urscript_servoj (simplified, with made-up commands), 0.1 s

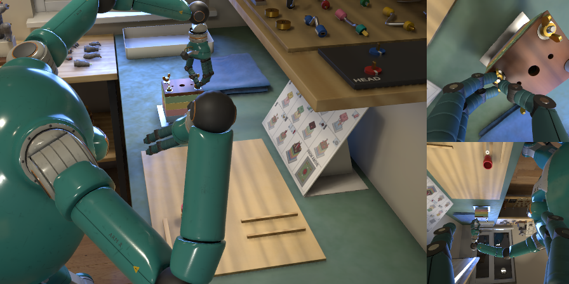R joints 41 66 39 128 131 -102 -105, 302 -243 332, 8 76 -64, -100 10 -1, 126, tips 0 -75 146, 12 74 147, -12 74 147. L joints 125 70 -117 70 -60 74 132, 595 379 143, 0 0 -100, -45 89 0, 0, tips 0 9 142, 12 -9 144, -12 -5 143. Torso joints 418. Base. Camera -23 -1096 877, 35 78 -52, 91 -42 0
right: servoj([0.7150, 1.1538, 0.6810, 2.2339, 2.2906, -1.7752, -1.8363])
right: rq_move(0)
right: set_thumb([0.000, -0.075, 0.146])
right: set_index([0.012, 0.074, 0.147])
right: set_middle([-0.012, 0.074, 0.147])
left: servoj([2.1881, 1.2291, -2.0490, 1.2168, -1.0552, 1.2855, 2.3078])
left: rq_move(255)
left: set_thumb([0.000, 0.009, 0.142])
left: set_index([0.012, -0.009, 0.144])
left: set_middle([-0.012, -0.005, 0.143])
set_torso([0.418])
set_base([0.000, 0.000, 0.0000])

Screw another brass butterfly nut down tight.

right: servoj([0.7155, 1.1539, 0.6798, 2.2334, 2.2900, -1.7750, -1.8367])
left: servoj([2.1635, 1.2319, -2.0030, 1.2162, -1.0824, 1.3014, 2.0204])
left: rq_move(242)
left: set_thumb([0.000, 0.014, 0.144])
left: set_index([0.012, -0.011, 0.145])
left: set_middle([-0.012, -0.010, 0.145])
